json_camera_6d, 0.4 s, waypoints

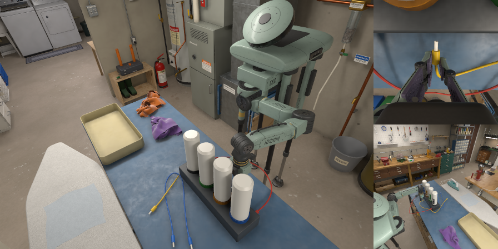R 238 266 1025, 9 77 63, -56 -48 67, 13. Base. Camera 922, -9 -77 -64
{"arm": {"position": [0.238, 0.266, 1.025], "rotation": [-0.823, 0.412, -0.392, -0.562, -0.483, 0.671], "gripper": 0.013}, "base": [0.000, 0.000, 0.000]}

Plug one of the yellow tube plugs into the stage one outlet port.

{"arm": {"position": [0.189, 0.118, 1.013], "rotation": [-0.811, 0.230, -0.538, -0.585, -0.357, 0.728], "gripper": 0.000}, "base": [0.000, 0.000, 0.000]}
